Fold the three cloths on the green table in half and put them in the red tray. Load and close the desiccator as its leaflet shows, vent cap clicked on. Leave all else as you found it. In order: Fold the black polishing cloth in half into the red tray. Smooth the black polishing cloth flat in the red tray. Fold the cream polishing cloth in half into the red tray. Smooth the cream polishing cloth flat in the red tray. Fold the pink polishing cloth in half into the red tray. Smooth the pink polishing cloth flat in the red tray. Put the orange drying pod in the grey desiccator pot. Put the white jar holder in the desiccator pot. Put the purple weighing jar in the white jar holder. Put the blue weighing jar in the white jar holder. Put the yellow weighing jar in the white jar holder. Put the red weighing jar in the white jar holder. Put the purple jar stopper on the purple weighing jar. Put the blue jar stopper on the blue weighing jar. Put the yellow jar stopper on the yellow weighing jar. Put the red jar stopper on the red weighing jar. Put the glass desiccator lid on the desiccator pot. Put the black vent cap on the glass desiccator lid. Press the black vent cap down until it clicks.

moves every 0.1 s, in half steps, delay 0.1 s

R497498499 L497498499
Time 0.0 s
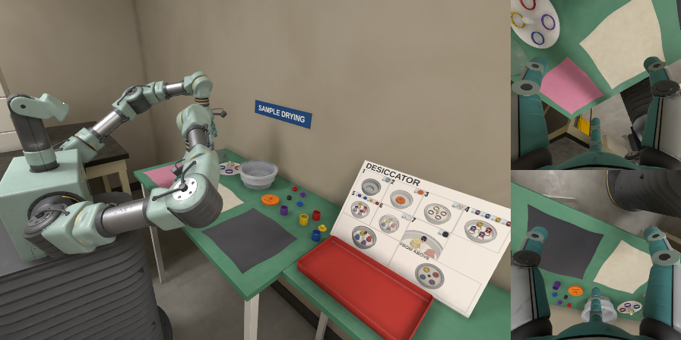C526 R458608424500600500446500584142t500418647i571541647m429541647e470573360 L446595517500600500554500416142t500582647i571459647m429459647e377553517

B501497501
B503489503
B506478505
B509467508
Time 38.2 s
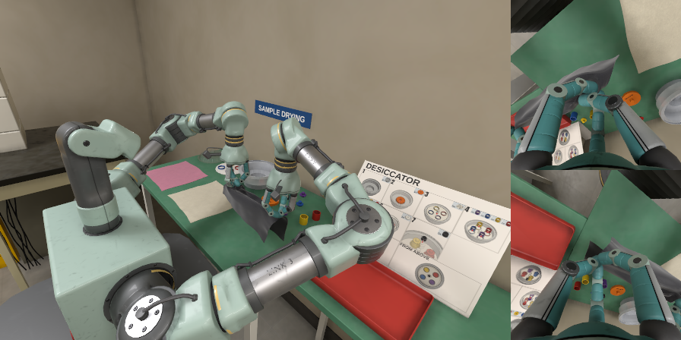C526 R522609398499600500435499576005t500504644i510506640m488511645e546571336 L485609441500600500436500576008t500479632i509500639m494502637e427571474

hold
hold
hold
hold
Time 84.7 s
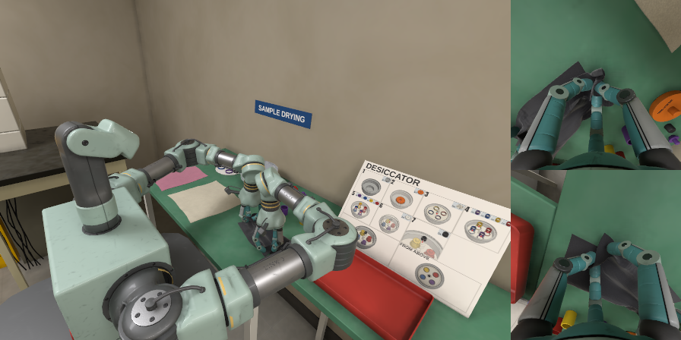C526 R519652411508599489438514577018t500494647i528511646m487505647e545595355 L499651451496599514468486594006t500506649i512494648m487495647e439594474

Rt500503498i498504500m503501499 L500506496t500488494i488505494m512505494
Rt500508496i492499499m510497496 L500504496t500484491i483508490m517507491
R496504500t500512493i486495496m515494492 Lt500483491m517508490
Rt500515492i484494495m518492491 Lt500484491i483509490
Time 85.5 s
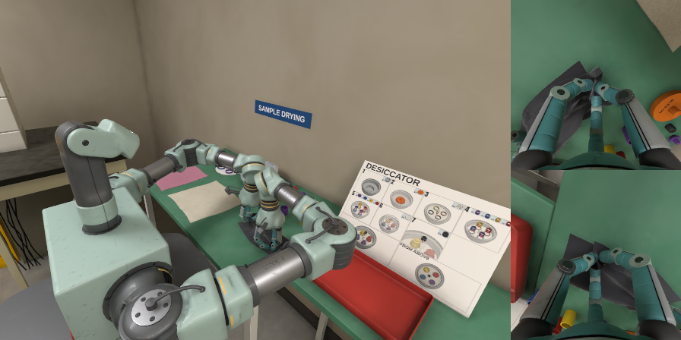C526 R519652412509599489438514577005t500496648i512507641m488505647e544595355 L499651450496599514468486594004t500505648i511494648m488495647e439594474

hold
Ri499500500
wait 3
R497502499
R499500498 L498500497
R499496498 L496496497497498499500
R502490499501498502500 L496492497497496499500
R502482499502498503500 L495484498497494499500
R503476498504498503500 L494478497497492499500
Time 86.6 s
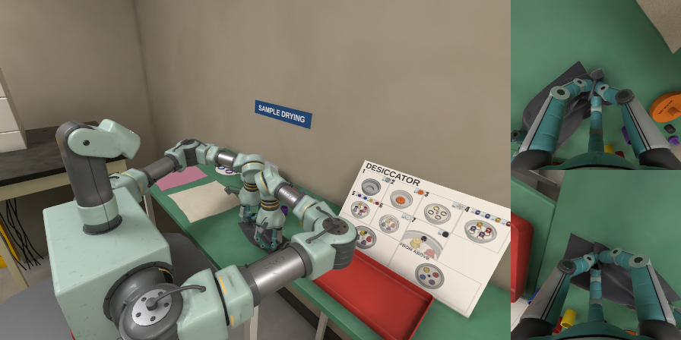C526 R519651412508599490438513577005t500497647i512507642m488507647e544595355 L499651450496599512467487593004t500505648i511494648m488494647e438594474

R505472497504498503500 L494472497496492497500
R505474497504498503500t500513493 L494474497496492497500
R504474500502498503500 L495474498497492499500
R504474500502498503500i499499500 L494474501496492500500
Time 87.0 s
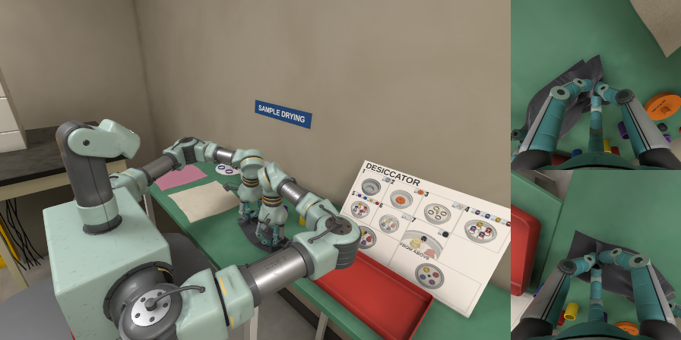C526 R520647412507599492436511576004t500497647i512507642m489507647e545593353 L498647450497599510462489592004t500505648i511494648m488494647e437592475

R506472499504498503500m518489490 L494474501496492500500
R505474497504498503500t500513493 L493474499495492498500
R503478496i498499499 L495478498497492499500
R503482496501500502500 L496480497499494498500
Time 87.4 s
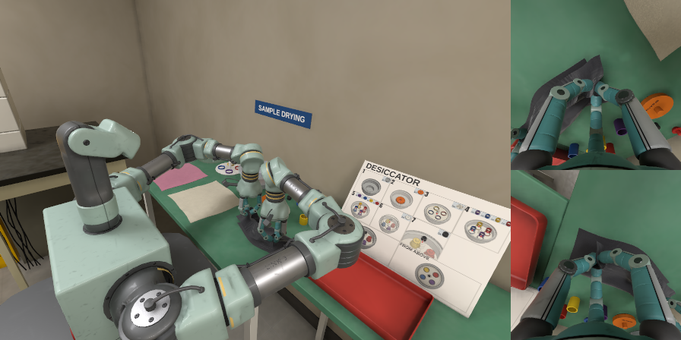C526 R521643412505600494435508576004t500498647i512507642m489508648e546590352 L497643450496600507458492590004t500505648i511494648m488494647e436590475

R502486499501500502500t500514492i498498499 L497486499499496498500
R502490499 L497490499
hold
R499496498 L498496497
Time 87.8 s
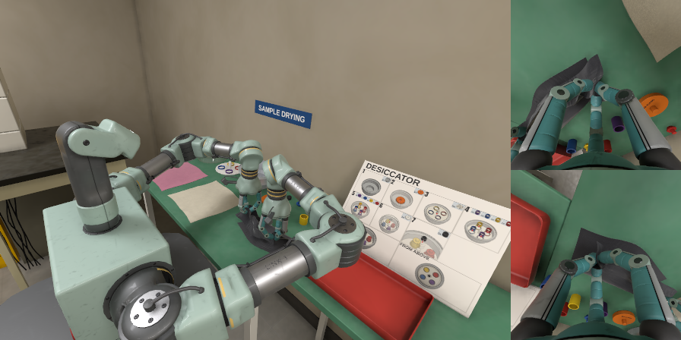C526 R521641412504600494435507576004t500498647i512508642m489508648e546589351 L497641450497600506456493589004t500505648i511494648m488494647e435589476

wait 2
L499498498
hold
R499494498 L499496498500498500500
R499490498 L499492498
R501484497503500501500 L497486499500496500500
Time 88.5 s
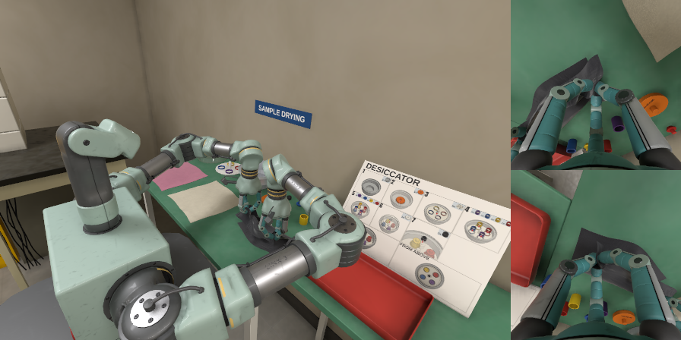C526 R522640412504600494435507576004t500498647i512508642m489508648e546589351 L497640450497600506455493589004t500505648i511494648m488494647e435589476

R502480499 L498478501499496498500
R503472498 L498470501497492499500
R504466500503498501500 L499464503497490499500
R504460500504498503500 L497462504497490499500
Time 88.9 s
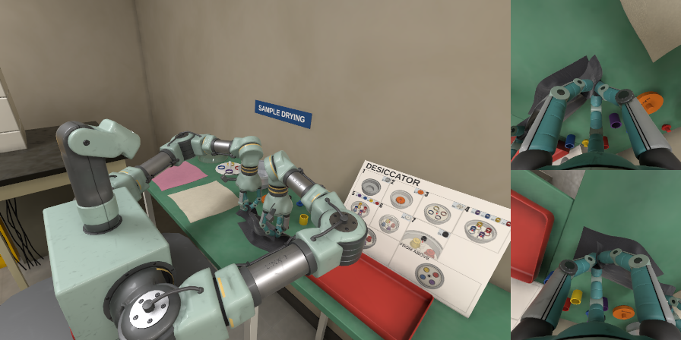C526 R522637412504600495435506576004t500498647i512508642m489508648e546587350 L497637451497600505452494588004t500505648i511494648m489494647e435587476

R504460500 L497460504498490497500
R504460500504500503500 L497460502496490497500
R504460500 L497460502496490497500
R506460499504500503500 L497460504497490499500
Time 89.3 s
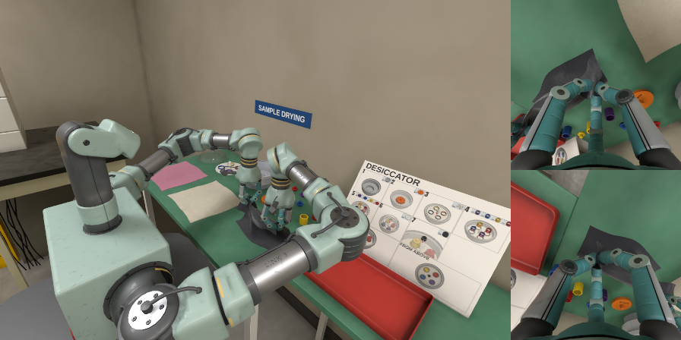C526 R523630413502600498434503575004t500498647i512508642m489508648e545583349 L497630451498600503447497585004t500505648i511494648m489494647e434584475

R506460499 L499460503499490498500
R507460501 L499460503499488498500
R504462500503500501500 L498462501497490499500
R504466500 L497466502497490499500
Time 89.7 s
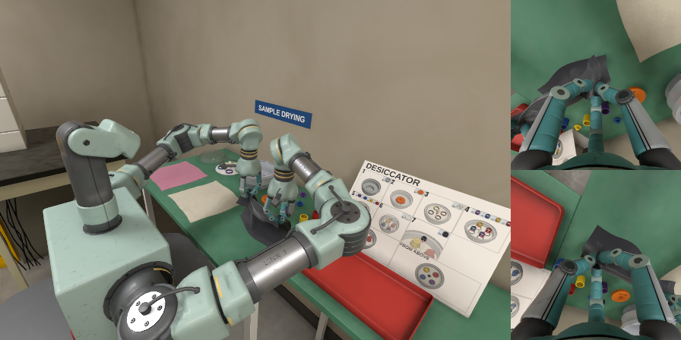C526 R524623413501600499434502576004t500498647i512508642m489508648e545579348 L497623452499600501441498581004t500505648i511494648m489494647e433580475

R502472499503500501500 L498470501499494498500
R502480499 L498480501499494498500
R501486497501500502500 L498486501
hold
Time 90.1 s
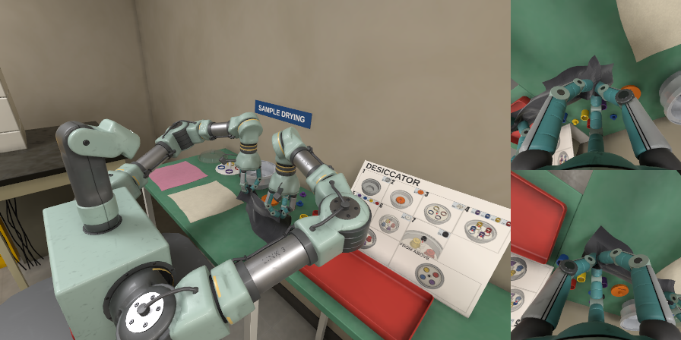C526 R525619413501600500434500575004t500498647i512508642m489508648e544576347 L497619453499600500438500578004t500505648i511494648m489494647e432577474

hold
hold
R499494498 L498494497
R498490497 L496490497
R498482497 L495482496
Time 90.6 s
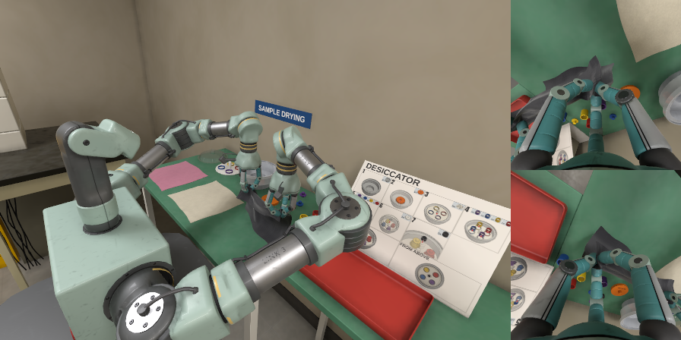C526 R525618413500600500434500575004t500498647i512508642m489508648e544575347 L497618453500600500437500578004t500505648i511494648m489494647e432577474

R497474495 L493476495500498500500
R496464493 L491468491
R496456493 L488462491
R496452493500502500500 L486456492500498500500
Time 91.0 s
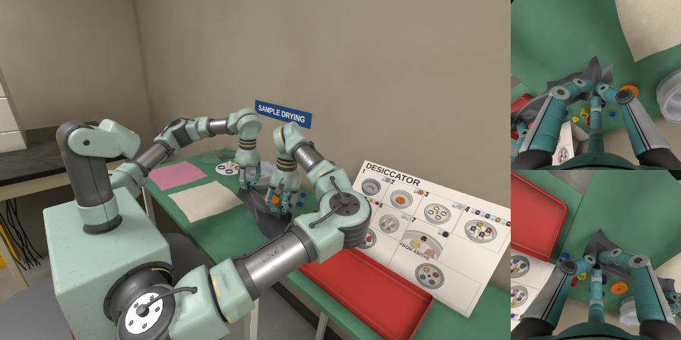C526 R525615413500600500434500575004t500498647i512508642m489508648e543573347 L496615452500600500437500578004t500505648i511494648m489494647e431574473

R495450491 L486454492
R495450491 L486454492502496499500
R495452491 L487456493
R496458493 L489460492
